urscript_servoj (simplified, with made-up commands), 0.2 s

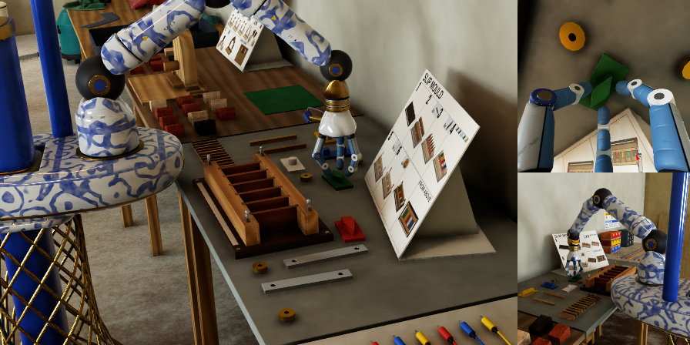R joints 1 50 -11 84 11 48 -24, 593 -71 896, -1 0 -100, 99 16 -1, 38, tips 0 -27 146, 24 13 147, -23 14 147. Torso joints 595. Base. Camera 174 -1885 1638, 12 92 -37, 99 -15 -7
servoj([0.0100, 0.8775, -0.1896, 1.4628, 0.1988, 0.8293, -0.4260])
rq_move(187)
set_thumb([0.000, -0.027, 0.146])
set_index([0.024, 0.013, 0.147])
set_middle([-0.023, 0.014, 0.147])
set_torso([0.595])
set_base([0.000, 0.000, 0.0000])

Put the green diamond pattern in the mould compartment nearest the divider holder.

servoj([0.0135, 0.8989, -0.1852, 1.4651, 0.2029, 0.8033, -0.4265])
rq_move(186)
set_thumb([0.000, -0.026, 0.146])
set_index([0.023, 0.013, 0.147])
set_middle([-0.024, 0.014, 0.147])
set_base([0.000, 0.000, 0.0001])
